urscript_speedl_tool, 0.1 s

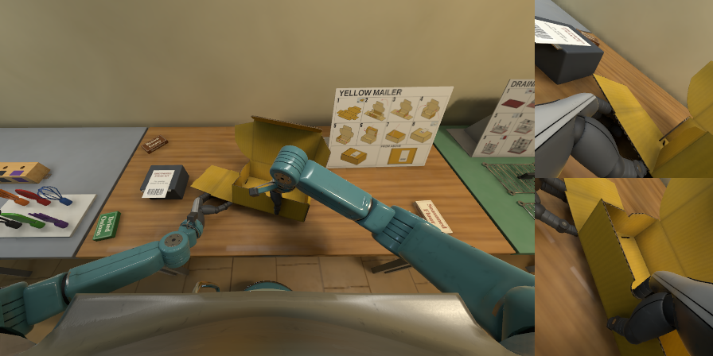R 35 524 247, 10 89 -45, -16 46 87, 0, tips 22 40 124, 21 52 124, 4 46 122. L -155 557 303, 75 35 56, 65 -25 -71, 50, tips 15 -14 124, 21 -79 125, 4 -79 125. Base. Head 0 55. Camera 593, 0 82 58, 100 0 0

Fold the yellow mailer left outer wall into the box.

speedl(in_tool([0.014, 0.005, 0.084, -0.29, -0.13, 0.07]), a=5) # right
rq_move(254) # right
set_thumb([0.000, 0.000, 0.000]) # right
set_index([0.000, 0.000, 0.000]) # right
set_middle([0.000, 0.000, 0.000]) # right
speedl(in_tool([-0.003, 0.011, 0.002, -0.14, -0.05, 0.60]), a=5) # left
rq_move(124) # left
set_thumb([0.000, 0.000, 0.000]) # left
set_index([0.000, 0.000, 0.000]) # left
set_middle([0.000, 0.000, 0.000]) # left
set_base([0.000, 0.000, 0.00])
set_head([0.00, 0.00])
